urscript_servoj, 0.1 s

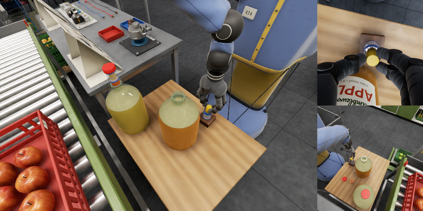R joints 115 10 -114 127 -60 8 105, 513 74 123, 0 0 -100, -17 99 0, 16, tips 0 -18 177, 15 20 178, -15 22 178. Torso joints 457. Camera 913 325 708, -30 -55 -78, -79 60 -12
servoj([2.0132, 0.1678, -1.9947, 2.2159, -1.0434, 0.1468, 1.8239])
rq_move(227)
set_thumb([0.000, -0.018, 0.177])
set_index([0.015, 0.020, 0.178])
set_middle([-0.015, 0.022, 0.178])
set_torso([0.457])

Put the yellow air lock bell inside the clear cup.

servoj([2.0153, 0.1632, -2.0065, 2.2167, -1.0314, 0.1404, 1.8254])
rq_move(252)
set_thumb([0.000, -0.016, 0.176])
set_index([0.015, 0.018, 0.177])
set_middle([-0.015, 0.020, 0.178])
